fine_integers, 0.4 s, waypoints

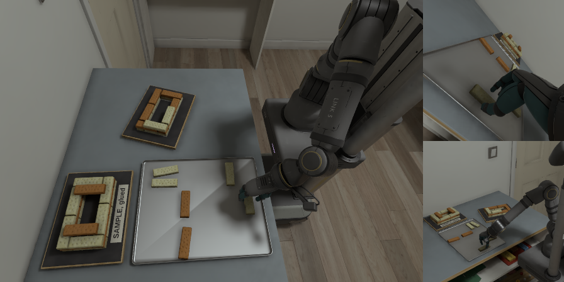R 315 324 29, 2 0 -100, 100 -1 2, 18, tips 12 18 104, 13 61 105, 6 37 62. Base. Camera 472 525 631, -9 -54 -83, -100 7 6
31470,32447,2948,22262,21982,182,1827,1247,1791,10410,1262,6100,10523,553,3655,6189,0,0,0

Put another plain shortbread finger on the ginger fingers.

31469,32409,1804,22301,21931,169,1797,1174,1841,10415,1258,6009,10520,551,3671,6196,-1,1,0
